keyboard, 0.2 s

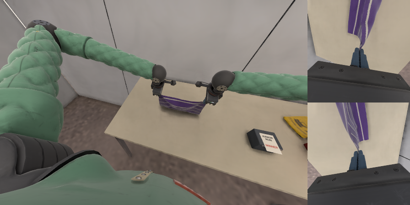R 317 475 417, 9 96 27, 28 -28 92, 2. L 38 497 502, 9 96 27, -28 28 -92, 2. Base. Head 17 49. Camera 710, 0 76 65, 100 0 0

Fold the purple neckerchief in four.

R> a6 f14 s17 k2 j1 L> a6 f15 s18 k2 j1
